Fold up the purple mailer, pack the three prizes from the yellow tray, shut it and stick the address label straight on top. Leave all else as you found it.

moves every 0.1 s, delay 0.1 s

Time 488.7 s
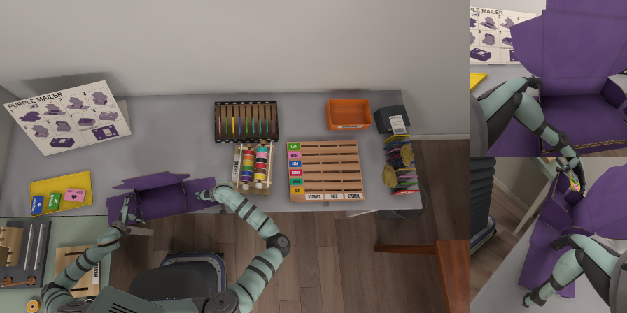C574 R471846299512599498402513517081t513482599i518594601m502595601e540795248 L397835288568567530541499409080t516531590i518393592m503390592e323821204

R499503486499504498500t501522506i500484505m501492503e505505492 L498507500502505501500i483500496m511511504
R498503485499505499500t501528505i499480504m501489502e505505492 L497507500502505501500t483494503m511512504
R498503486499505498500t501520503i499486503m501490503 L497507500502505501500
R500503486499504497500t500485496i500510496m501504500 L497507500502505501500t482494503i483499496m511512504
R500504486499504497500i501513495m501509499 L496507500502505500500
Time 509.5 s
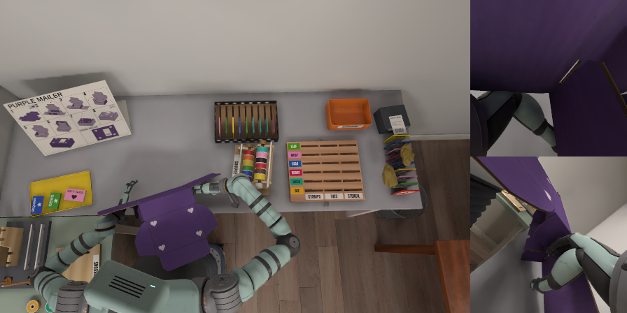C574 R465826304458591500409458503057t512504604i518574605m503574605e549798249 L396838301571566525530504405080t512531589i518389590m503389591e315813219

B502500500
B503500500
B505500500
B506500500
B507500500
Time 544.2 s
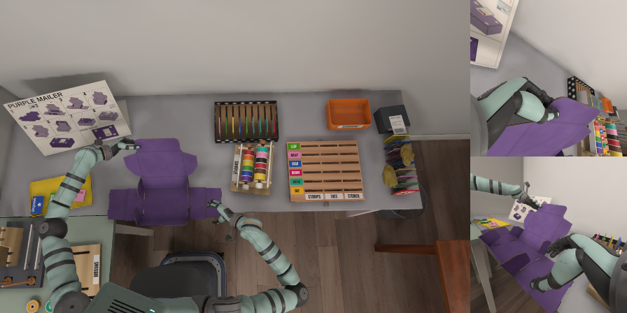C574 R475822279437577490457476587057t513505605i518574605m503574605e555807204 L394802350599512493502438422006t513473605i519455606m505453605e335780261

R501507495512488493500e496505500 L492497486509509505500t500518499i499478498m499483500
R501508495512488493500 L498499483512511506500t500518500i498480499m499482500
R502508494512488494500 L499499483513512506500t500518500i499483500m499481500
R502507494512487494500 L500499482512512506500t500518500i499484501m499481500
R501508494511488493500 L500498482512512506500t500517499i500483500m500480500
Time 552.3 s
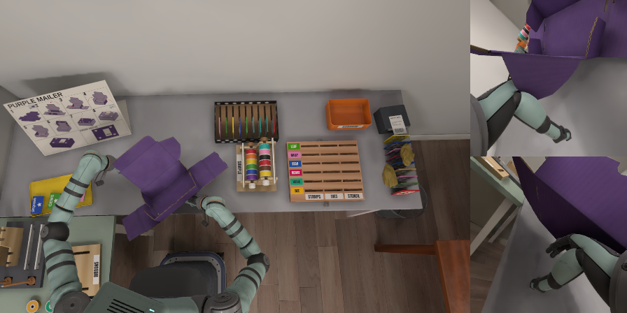C574 R445843298470594513413467538057t513505605i518574605m504574605e523826230 L385829329499600500403499475080t513506603i518410604m503410605e335787258

R505500497 L496506501
R505500497 L496506501
R504499497 L496506501
R504499498 L496506500
R505499498 L496506500
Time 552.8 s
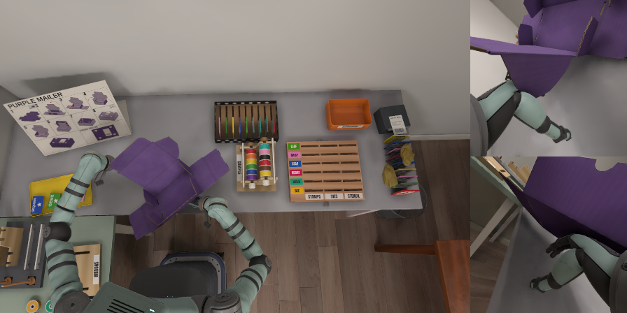C574 R447843297470595513413467538057t513505605i518574605m504574605e525826228 L382833330499600500403499475080t513506603i518410604m503410605e336789258

R505499497 L496507501
R504499497 L496507501t501500500
R504499497 L496506501
R505499497 L496506501
R504499497 L496506500
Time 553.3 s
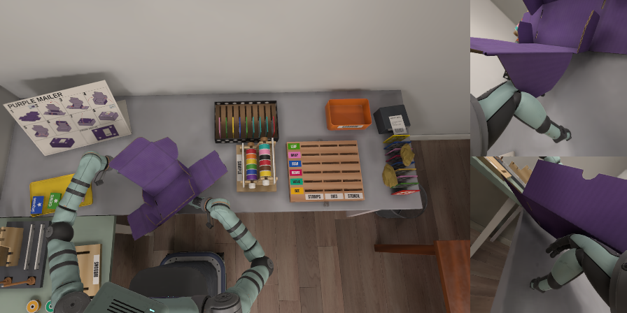C574 R450843296470595513413467538057t513505605i518574605m504574605e527825227 L380838332499600500403499475080t514506603i518410604m503410605e338790259

R504499497 L496506500
R504499497 L496506500
L498503500
hold
Lt499500500
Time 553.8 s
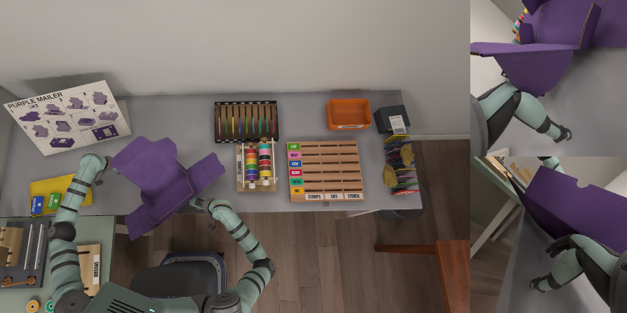C574 R451844295470595513413467538057t513505605i518574605m504574605e528825226 L378841332499600500403499475080t514506603i518410604m503410605e339791259

hold
R501498499
R505498496
R508499492
R509499491
R509498491
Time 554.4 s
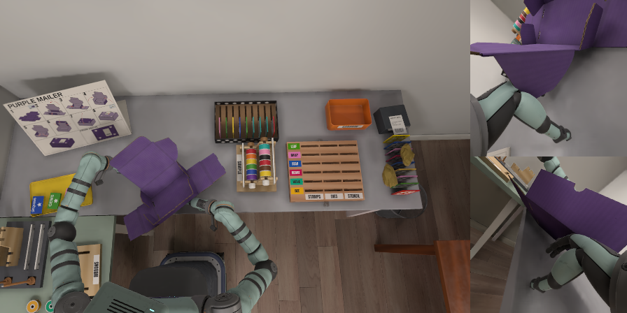C574 R454844293470595513413467538057t513505605i518574605m504574605e531825223 L378841332499600500403499475080t513506603i518410604m503410605e339791259

R509498491m500501500
R509499491
R509499491
R509499491e505500490
R509498491e504500490
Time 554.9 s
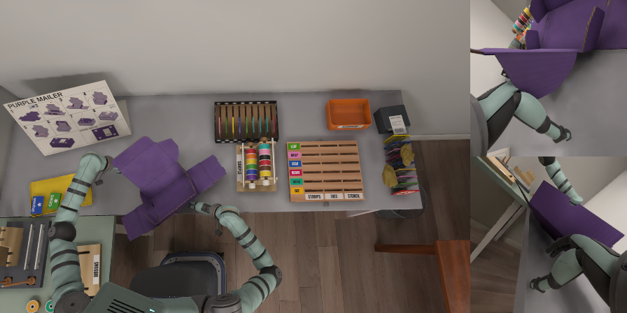C574 R459844288470595513413467538057t513505605i518574605m504574605e535824218 L378841332499600500403499475080t513506603i518410604m503410605e339791259

R509498490
R508499490
R508499490
R508499490 Lt501500500
R508500490
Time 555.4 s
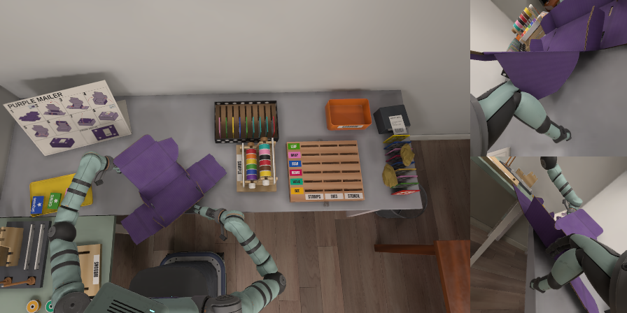C574 R464844283470595513413467538057t513505605i518574605m504574605e538823211 L378841332499600500403499475080t513506603i518410604m503410605e339791259

R508499490
R508499491
R505499494
hold
Lt499500500
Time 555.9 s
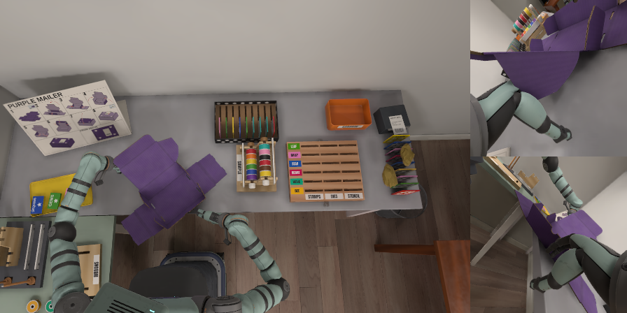C574 R467844280470595513413467538057t513505605i518574605m504575605e541822207 L378841332499600500403499475080t514506603i518410604m503410605e339791259

hold
L499498500
L495497505
L490496511
L485497516
L479498516
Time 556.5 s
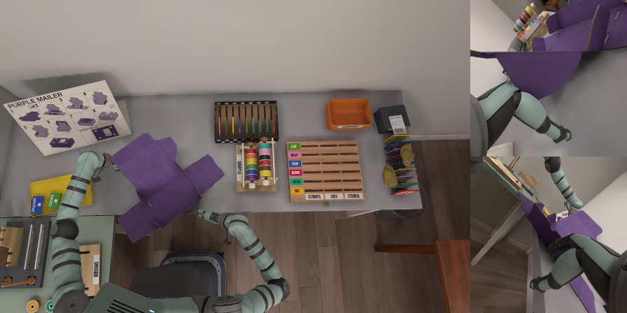C574 R467844280470595513413467538057t513505605i518574605m504575605e541822208 L374841337499600499403499475080t513506603i518410604m503410605e345788263

L471497498
L464496477
L460496466
L463495463500499500500
L478491459500495499500
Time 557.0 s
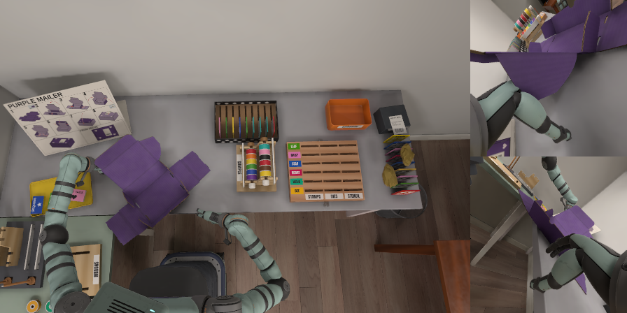C574 R467844279470595513413467538057t513505605i518574605m504575605e541822207 L354839325499600500404499473080t513506603i518410604m503410605e328790252

L494488454500491499500e454498454
L504486451500489499500
L510485450499489499500t500504500i500496498m500496498
L512485450499489499500t500510496i500491494m500490494
L515485452499489498500t502515491i500485490m500485491
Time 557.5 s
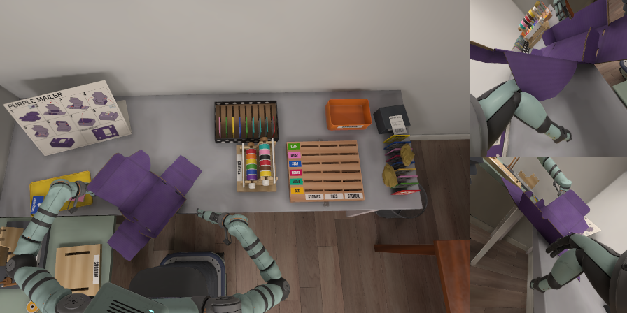C574 R467844280470595513413467538057t513505605i518574605m504575605e541822208 L356833301498600501410499456080t513510603i518408602m503407603e307785226

L525485459499490498500t500515486i500482487m500485489
R501498499 L536484467499492499500t497511486i500487490m500488491
R506498495500499498500 L542485473499493499500t498507490m500492494
R511497490499497496500 L544485477500493499500t508510489
R512496488498497495500 L547487483500494499500t510508491
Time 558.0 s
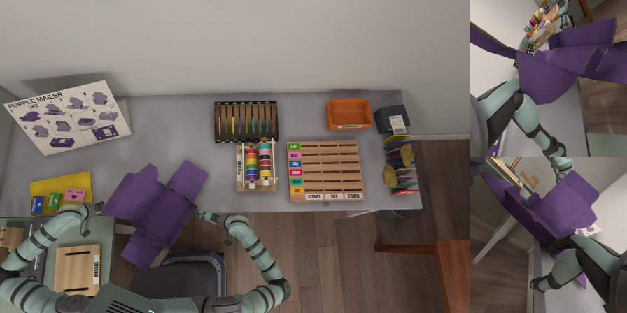C574 R469843278473595512412470536057t513505605i518574605m504575605e543820207 L375825284499600500419500441080t500519595i518390590m503390591e303778221

R512496488498497495500 L548490490500495499500t513506492
R512497488498497496500 L547496504500496499500t511507491
R512497488498497496500 L546502516500497499500t510510490
R512496488498497495500e509491497 L545505521500498499500t509512492e537526538
R512496488498497495500 L545505522500498499500t507512493e539523535
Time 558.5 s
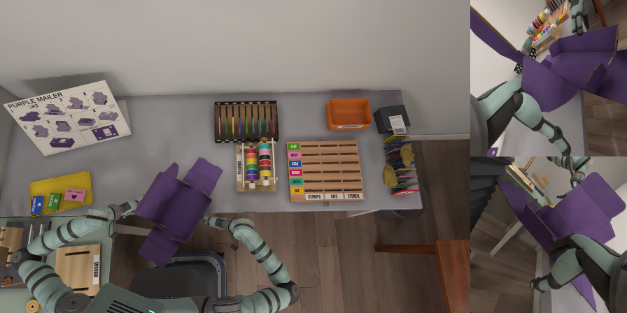C574 R476842271481598507407480532057t513505605i518574605m504574605e550814205 L401825288500600500423500436080t510522593i518390589m503389591e317790241

R511496488498497495500 L544505522501497499500t505511493e541518532
R510497488498497496500 L544507522t503509494e542515528
R506497492499498498500 L542513522501498500500t501505497e542516523
L537520520501498500500
L527535517t498502499
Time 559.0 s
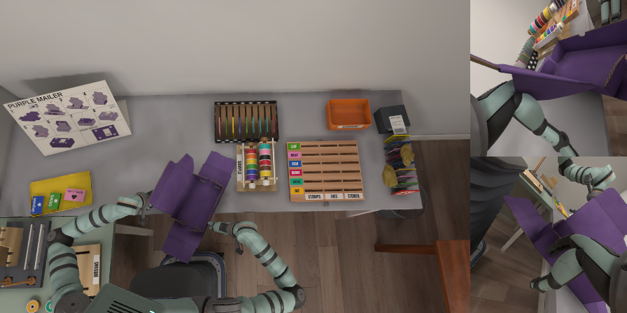C574 R481841266486599504405486529055t513505605i518574605m503571605e553809203 L424829301502600501426502433080t516532589i518390589m503389591e339798255

L518546512t497502498
R500500501500500500500m500512500 L500500501500500500500
Rm499523501 L500492499501500502500t497502498
Rm498518499
Rm498513499 Lt499501498
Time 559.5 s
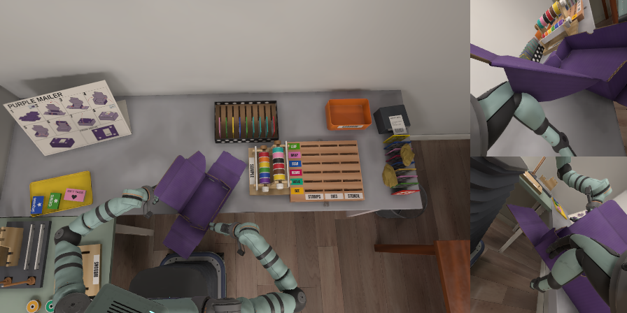C574 R483841266484599505406484529055t513505605i518574605m505571606e554809201 L427831305507600498425504434080t512531589i518390589m503389591e341799256

Rm498513498
R497498500m498511499
Rm498511499
hold
Rm498511499 L496507500
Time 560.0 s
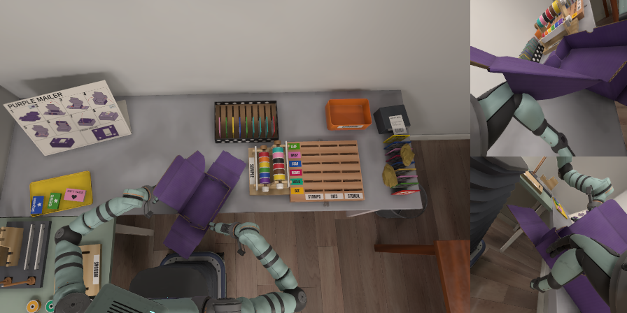C574 R483841266485599505405484529056t513505605i518574605m503573605e554809201 L426831305507600498425504434080t512532589i518390589m503389591e341799256

L489507504502501504500t501501499
Rm499511499 L483507507503503505500
Rm499509499 L480506509503503505500
L479505510502503505500t499501499
Rm500503499 L480504510501503504500
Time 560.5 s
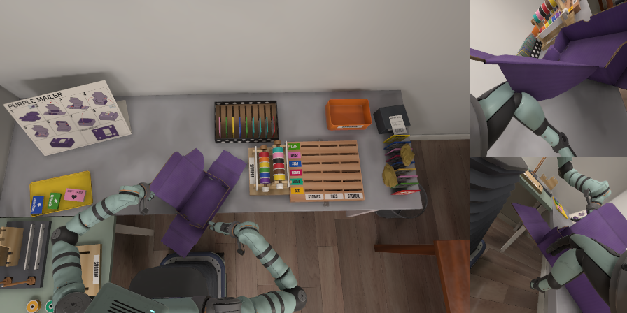C574 R482841266485599505405485529061t513505605i518574605m502582605e554809202 L418833309501600501422501437080t513532589i518390589m503389591e338797255

Rm501500500 L480504510501503503500
Rm501498500 L480505510501503502500
Rm501496501 L481505510501504501500
Rm500495501 L481505510501504500500t501501499
Rm500495501 L482504511501503500500t501501499
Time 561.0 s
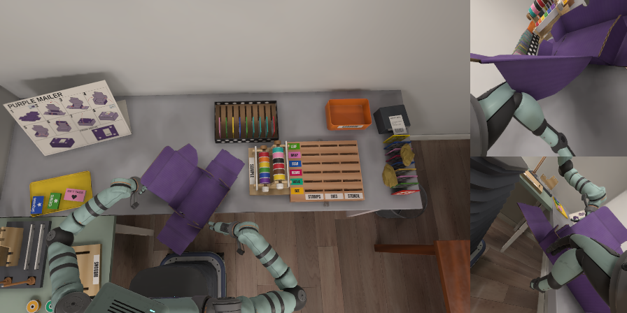C574 R482841266486599505405485529059t513505605i518574605m503579605e554809202 L408836315498600501418499443080t512532589i518390589m503389591e335796254

Rm500496500 L482504511500503500500t500500499
Rm500497500 L483504512500504500500t501500499
L483503512500504500500
L483501512500504500500
L483501513501504501500
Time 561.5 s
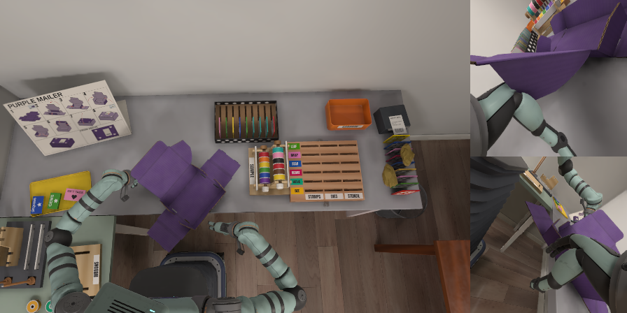C574 R482841266486599505405485529057t513505605i518574605m503574605e554809202 L398839323498600501413499450080t514531588i518390589m503389591e334795254

L484500513501504501500t501500500
L484500513500503500500
L484500513500503500500
L484500514501504500500
L484499514501504500500
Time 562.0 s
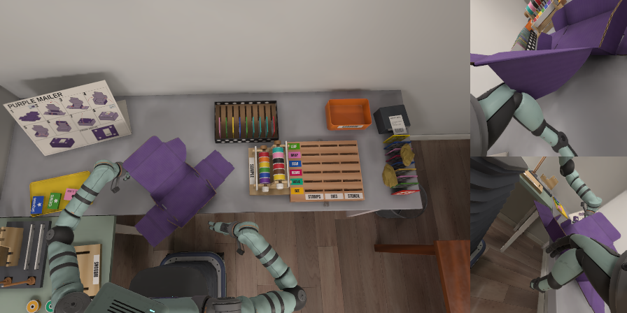C574 R482841266486599505405485529057t513505605i518574605m503574605e554809202 L389840331498600502410499457080t514531588i518390589m503389591e337794256

L484499513500504501500t500500501
L488500510500503501500
L494499505t499500501
Lt498500501
hold
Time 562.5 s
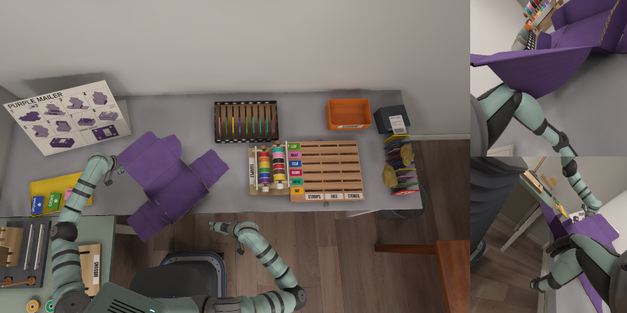C574 R482841266486599505405485529057t513505605i518574605m503574605e554809202 L385840335498600501408498460080t514532589i518390589m503389591e340792259

Lt498500500
hold
R500497500t500498500i500503500m500502500
R498482507499496498500t500492500i500508500m500508500 Lt499499500
R496466515499491497500t500487499i500513500m500513500
R493462521499488496500t500483497i500516497m500517498
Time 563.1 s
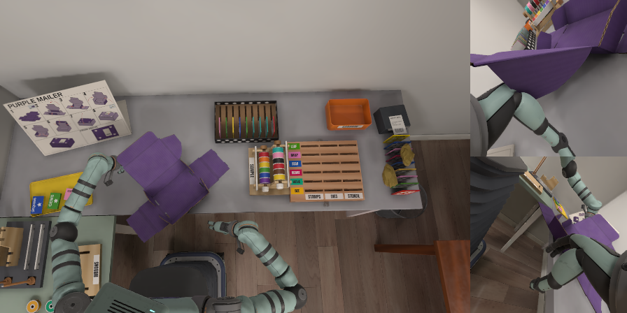C574 R481835269487599503404487525066t512500605i518579605m503579605e556804211 L385840335498600501409498460080t511531589i518390589m503389591e340792259

R488465524499487496500t500483494i499517493m500518494 Lt500499499
R480476527500487497500t500482491i499515492m500516492e482492553
R473489530500487498500t499483489i500517489m500518488e471502551 Lt501500499
R468497531500487498500t499487490i500516488m500514490 Lt502501500
R467500531501488498500t501492493i500508493
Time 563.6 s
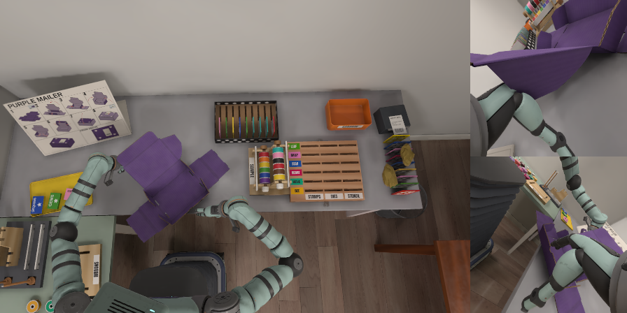C574 R471823284493600499400493500081t512474595i517601599m503605596e545799239 L385840335497600501409498460080t511530589i518390589m503389591e340792259

R467502531501488499500t501496496i500506493 Lt502501500
R468502531501488499500i500504495
R468501531501488499500i500504496
R467502530502489499500
R466503529502489498500t500500499 Lt499500500
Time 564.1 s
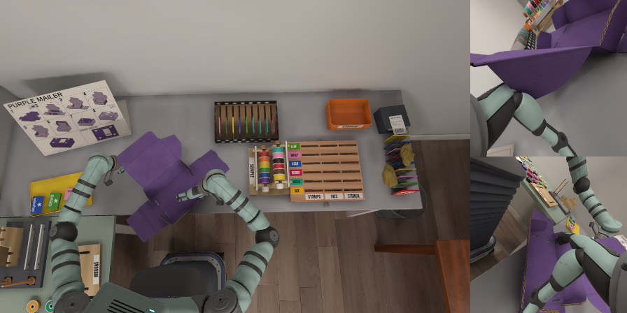C574 R452825304497600498403496474081t513469589i517610590m503611591e522796260 L385840335498600501409498460080t514531589i518390589m503389591e340792259

R466504527501487498500
R465508516501486499500
R464514503501485500500
R470524496501487501500
R479532494501491501500
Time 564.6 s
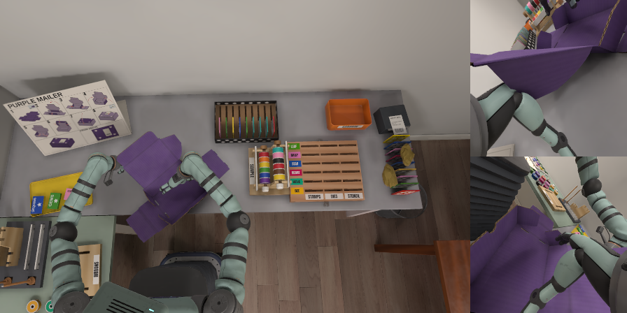C574 R434831311499600498413498451081t513469589i517610590m503611591e496793269 L384840335498600501409498460080t513531589i518390589m503389591e340792258

R488538495501496500500
R496541497
R500534498
R501523499
R501511499 L499496500
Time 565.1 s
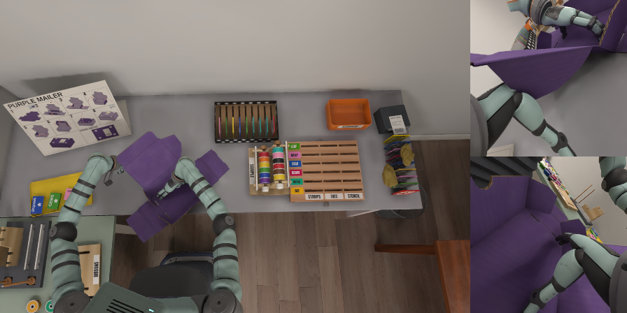C574 R429851310499600498416498447081t513469588i517610590m504612590e488799266 L384840335498600501409498460080t513531589i518390589m503389591e340792259

Rt500500501 L497495502
Rt501500501m500498502 L496495504
Rt500500501i501499500 L496494505t499501501
L496494504
Rm500497503 L497494503t500501500
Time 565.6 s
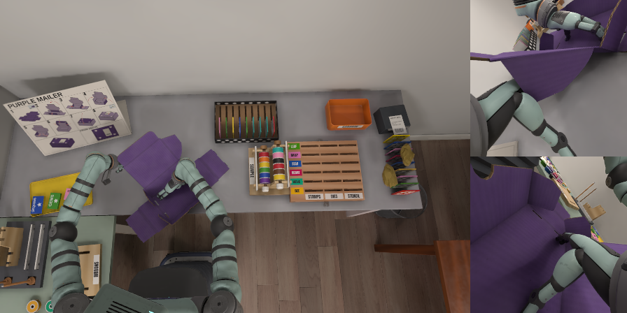C574 R429851310499600499416498446081t514468588i518610590m504612589e487799266 L382838337498600502409499460080t512531590i518390589m503389591e341791260

Rt499501501m499497503 Lt499500499
R502506498 L500498501
Rt499501501
Rt499501501
Rm499496504 Lt501500499
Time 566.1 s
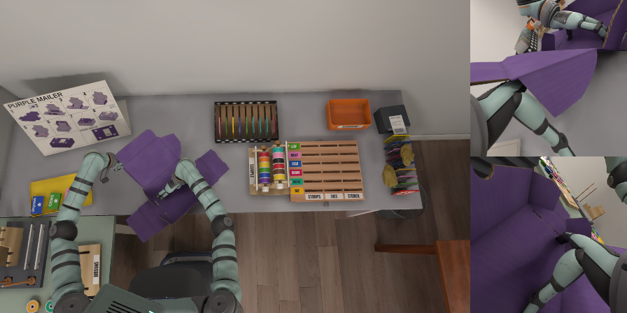C574 R429851310498600499415498447081t513468588i518610589m504612589e487799266 L382837338498600502409499460080t511531589i518390589m503389591e341790260

L499499500
L490504504500494499500t501500500
Rt499501502m499495504 L479509508499487498500
L472509501499485498500
L469506491500485499500
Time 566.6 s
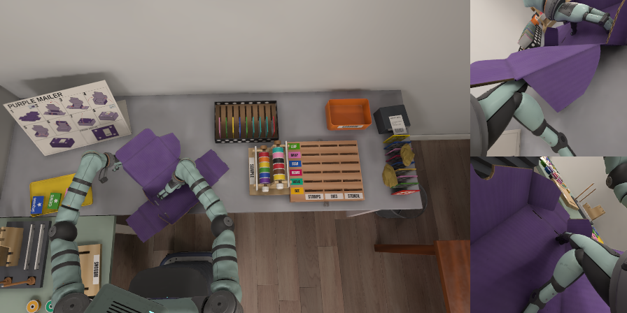C574 R429851310498600499415498447081t513468588i518610589m504612590e487799266 L376840339500600500414500449080t512531589i518390589m503389591e338791258

Rm499494504 L469503485500486500500
L470502482500488500500
Rt498502502m499494505 L472500479500492500500
L475497476
L476496474
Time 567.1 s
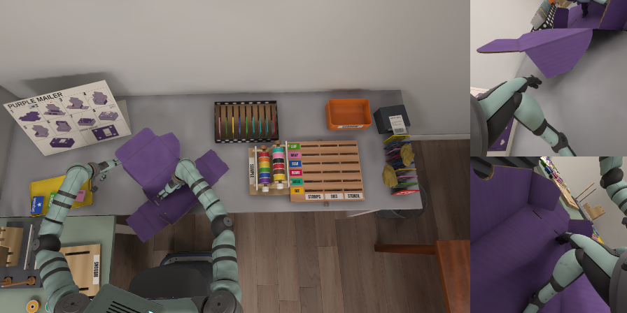C574 R429851310498600499415498447081t513468589i518610590m504612590e488799266 L359842330500600501427501432080t512531589i518390589m503389591e321792244

Rm499493505 L478495473
L484491472499503500500
L489487471499505500500
L494484470499506500500
Rm499492504 L497483469499506500500
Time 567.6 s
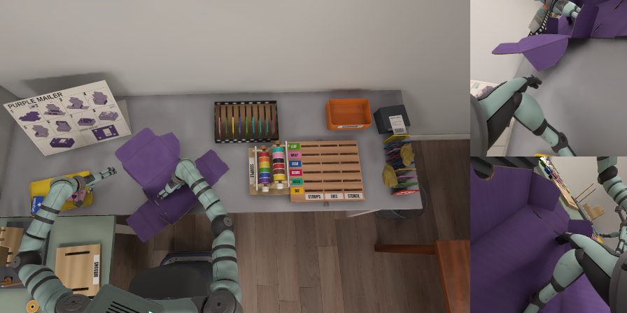C574 R429851310498600499415498447081t513469589i518610590m503612591e487799266 L349837314500600501424500435080t512531589i518390589m503389591e309787230

L497482469500507500500
L497483471500507500500
Rm499492505 L499489481
hold
Rt499502502 L501499500499501499500
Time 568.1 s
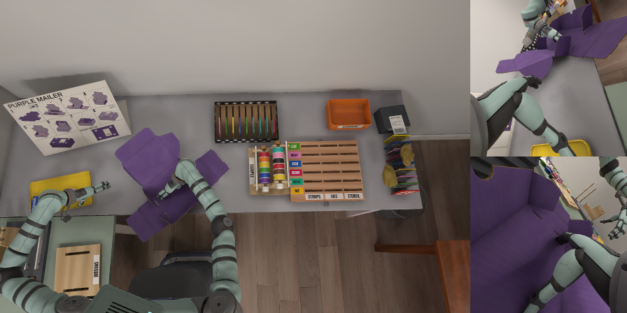C574 R429851310498600499415498447081t513469589i518610590m503611590e487799266 L348830300499600501418500442080t512531589i518390589m503389591e303781220

hold
Rm500491505
hold
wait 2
L501499501
Rm499491506
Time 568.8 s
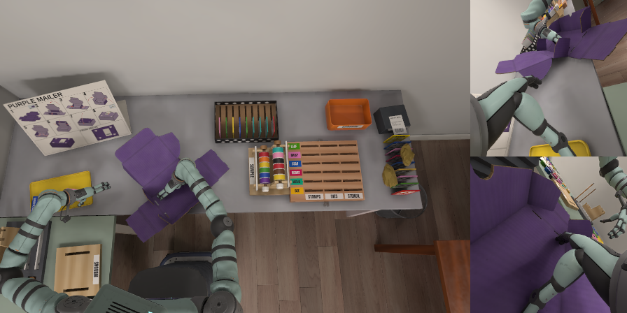C574 R429851310498600499415498447081t513468588i518610590m504611590e487799266 L348830300500600501418501443080t512531589i518390589m503389591e303781221

Rt498503503
Rm499490506
hold
R502506497500503499500 L504499499500501500500
R502506495500510499500 L511498496500505500500
R502507492500515499500 L517498494500508501500
R502506490499516499500t503502503 L520497493500508500500
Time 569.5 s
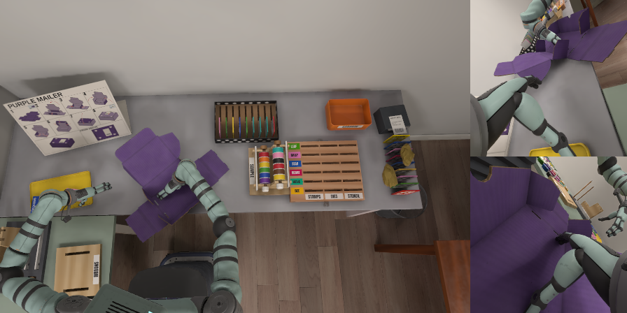C574 R429851309498600500411498455081t509469589i518610590m505612590e493803264 L351830299500600501415501447080t512531589i518390589m503389591e304782222

R503506490499517499500m498489506 L520497493500508500500
R503506490499517499500t506502503 L519498494500509500500
R502506490499517500500t506502503 L518498494500509500500
R502506490499518500500t506502502m497489505 L519498493500508500500
R503506490499518499500t506502503m497489505 L519498493499508500500
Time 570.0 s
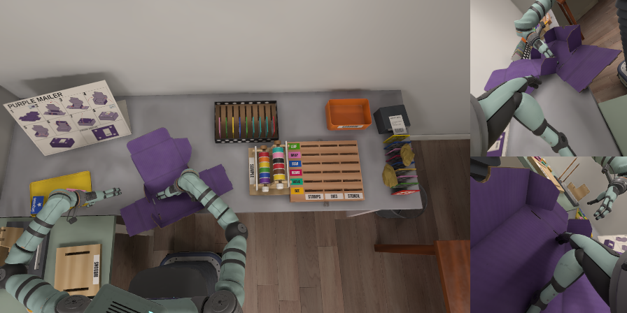C574 R429851304498600500401498483081t510469589i518610590m505611591e504809258 L361829296500600501408500462080t512531589i518390589m503389591e306784225

R503506490499517499500t506502503 L519498494499508500500
R503506489499517500500 L519498494500508500500
R503507489499517500500t505502502 L519498493500509500500
R503506491499514500500m498490505 L519497493500509500500
R503506495499508500500 L519498494500508500500
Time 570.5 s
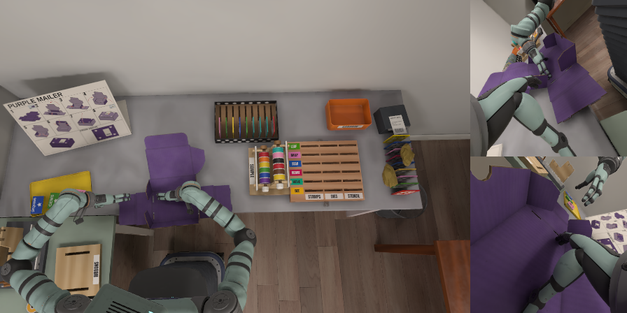C574 R429851299498600501401498513081t514469589i518610590m503610591e511813253 L371828292500600501403500477080t512531589i518390589m503389591e308785229

L515499495500506500500
Rt502503502 L508498497500503500500
Rt501503502
L501499500
R502506498500501499500m498491505
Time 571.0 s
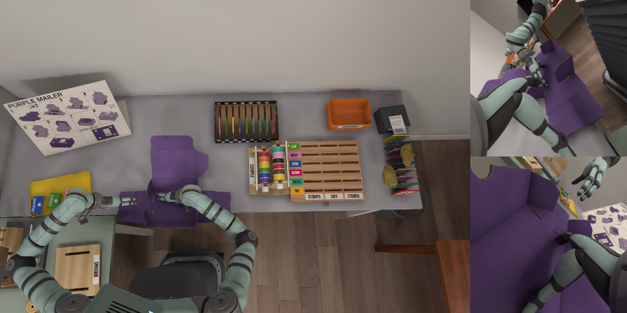C574 R430851299497600500401497517081t515468588i518610590m503610591e511813252 L376828290500600501401500484080t512531589i518390589m503389591e310786231

Rt501503503
R503506499t500503503
R503501499 L500499500
R503492499m498491504
R503477498499500498500t500503503m499492504e502491507
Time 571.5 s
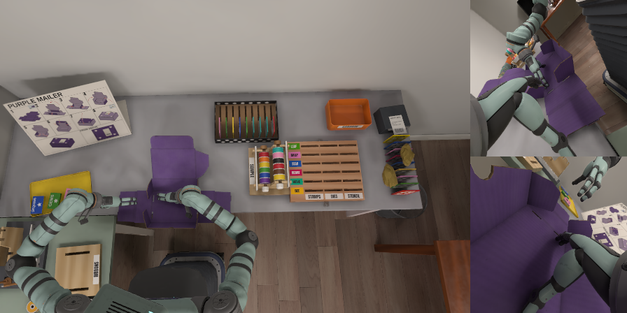C574 R430851299498600501401498517081t514469589i518610590m502608593e512813253 L376828291500600501401500484080t512531589i518390589m503389591e310786231

R503459497499499497500t499500500m501500500
R509452494499498497500t499498498m502507497
R521457492499498497500m502508496
R533468491499499497500 L511499499500501500500
R543482489499501497500 L533498502500503500500
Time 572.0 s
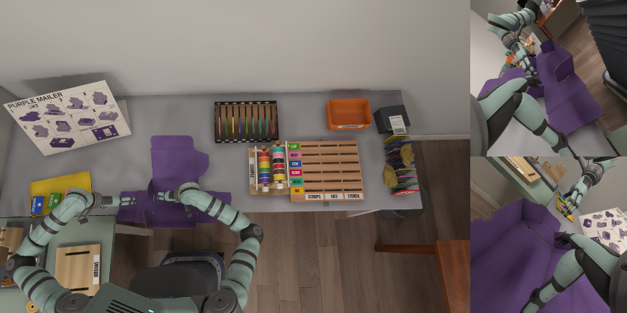C574 R437830296503600500401503515081t513469589i518610590m503609592e521801258 L376828291500600501401500484080t512531589i518390589m503389591e310787232

R550492489 L549497505500504499500
R552494489499501499500m500501499e538494477 L554497505500505499500
R552495488499502499500e537494474 L553497504500505499500
R551498486499503499500e537493469 L552497504500504499500
R549501484499504500500t500501501 L552498503500504499500
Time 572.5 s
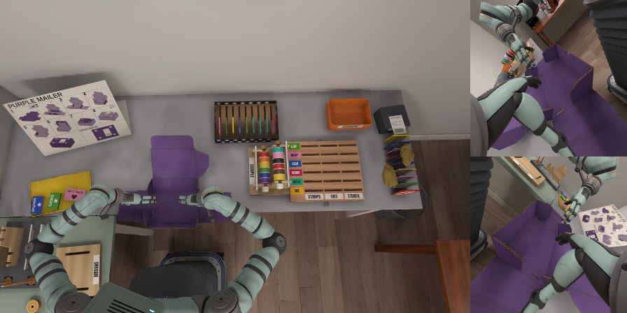C574 R464826291506600499402506518081t513469589i518610590m503611591e542797244 L403828294501600500400501493080t512531589i518390589m503389591e326792249

R548504482500505502500t500505504i499496502m500498501 L552501502
R543510479500505503500t500504504i500496504m500496504 L547511501501501500500
R535517473500504504500t500505504i500497503m500498502 L537525499501501500500
R528521469501503504500t500499500i500501500 L523538499
R523524466502502505500t500501501i500496503m500495504e512509448 L509546499
